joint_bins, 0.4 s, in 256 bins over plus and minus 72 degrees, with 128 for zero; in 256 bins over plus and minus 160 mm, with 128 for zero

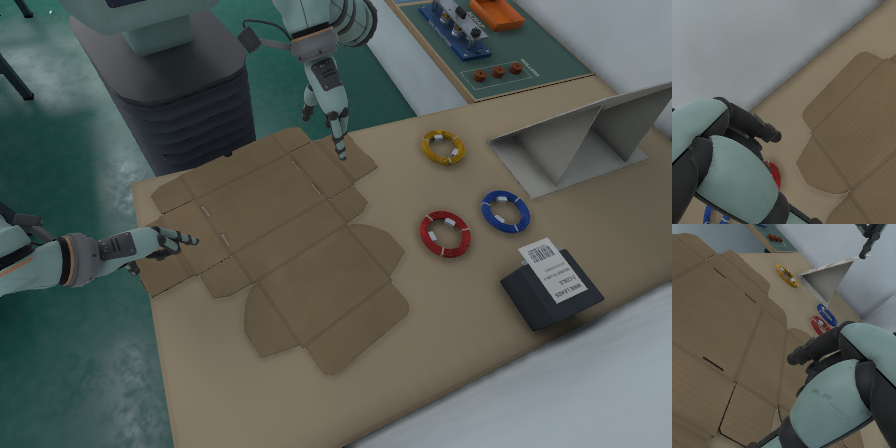R joints 47 47 -17 76 130 -102 -28, 544 -233 110, -3 23 -97, 17 96 22, 61, tips 13 -11 103, 13 89 104, 5 37 63. L joints 70 26 -32 101 84 -138 106, 558 61 225, 0 0 -100, -100 0 0, 60, tips 13 11 103, 13 -88 104, 5 -36 63. Torso joints 227. Base. Camera 855 -199 628, -34 38 -86, 61 79 10

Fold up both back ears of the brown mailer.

139 124 119 122 131 124 119 192 128 128 128 128 128 128 128 128 128 128 128 128 128 128 128 128 191 128 128 128 128 128 128 128 128 128 128 128 128 128
